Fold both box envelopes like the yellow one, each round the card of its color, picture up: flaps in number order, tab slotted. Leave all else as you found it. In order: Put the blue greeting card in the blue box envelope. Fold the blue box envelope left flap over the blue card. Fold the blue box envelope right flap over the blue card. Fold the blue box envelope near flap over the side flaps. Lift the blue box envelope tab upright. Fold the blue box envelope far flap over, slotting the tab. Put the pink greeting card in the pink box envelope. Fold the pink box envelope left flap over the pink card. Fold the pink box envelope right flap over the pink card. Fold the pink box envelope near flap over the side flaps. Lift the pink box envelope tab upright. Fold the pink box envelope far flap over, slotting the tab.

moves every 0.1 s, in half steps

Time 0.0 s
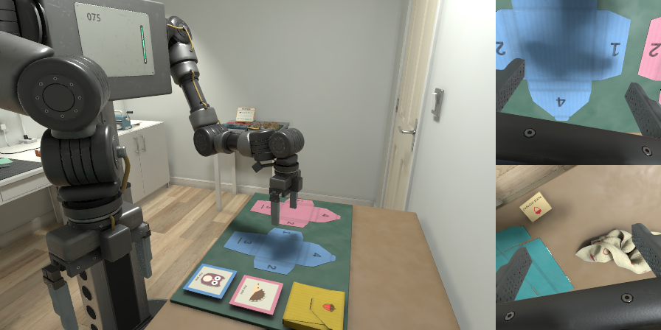C519 R447582337500600500553500585110e393487327 L523606444500600500553500585110e466562497

hold
R495492504500486500500
R491482511500462500500
R483472517500440500500
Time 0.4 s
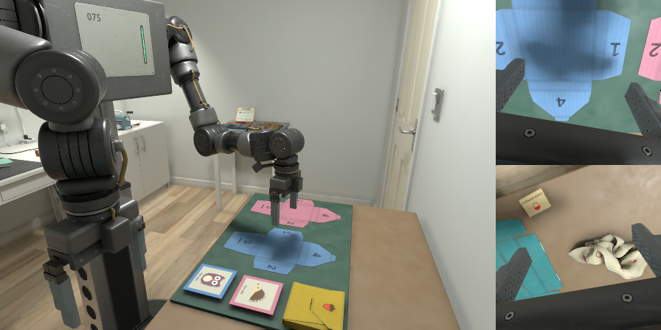C519 R445579338500600500535500594110e392486326 L523607444500600500553500585110e466562497

R475464520500422500500
R472460523500412500500
R472460526500410500500e484462493
R472458523500408500500e486448496 Le501500502
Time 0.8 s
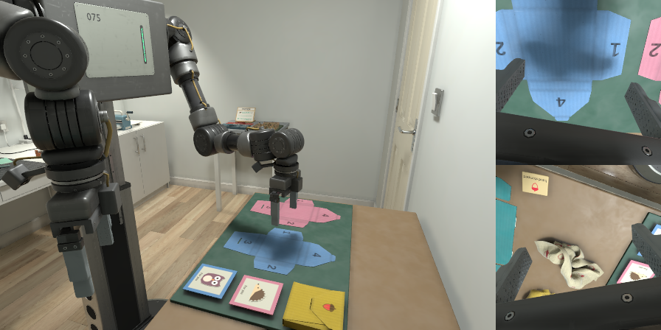C519 R439571343501600500471500596110e388479325 L523606444500600500553500585110e466562497

R474458525501408502500e487450497
R474458525501408502500e486460499
R472458523500410500500e480468498
R472460523500410500500e480470498
